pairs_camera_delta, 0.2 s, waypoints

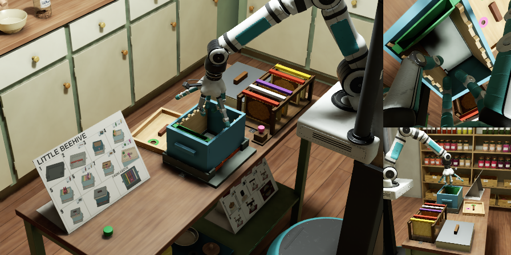R 59 -66 2278, -12 77 62, 60 -44 67, 32, tips 0 -24 147, 113 -37 129, 14 19 146, -14 19 146, -113 -37 129. Base. Camera 1488, 0 -81 -58

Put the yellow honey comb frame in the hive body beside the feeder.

position x=+35 y=-25 z=+31 rotation rx=+2.5 ry=-2.1 rz=+3.3 grip=+1 thumb thumb_x=+0 thumb_y=+0 thumb_z=+0 index index_x=-1 index_y=+0 index_z=+1 middle middle_x=+0 middle_y=+1 middle_z=+0 ring ring_x=+0 ring_y=+1 ring_z=+0 little little_x=+0 little_y=+0 little_z=+1
